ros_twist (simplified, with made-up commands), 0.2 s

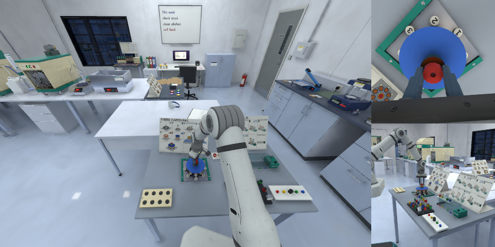R 547 259 122, 0 0 -100, -94 33 0, 30. Base. Camera 6 175 857, 77 22 -60, 28 -96 0

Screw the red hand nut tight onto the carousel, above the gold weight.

twist: {linear: {x: 0.000, y: 0.000, z: 0.000}, angular: {x: 0.00, y: 0.00, z: -1.82}}
gripper: {position: 0.040}
cmd_vel: {linear: {x: 0.000, y: 0.000}, angular: {z: 0.00}}
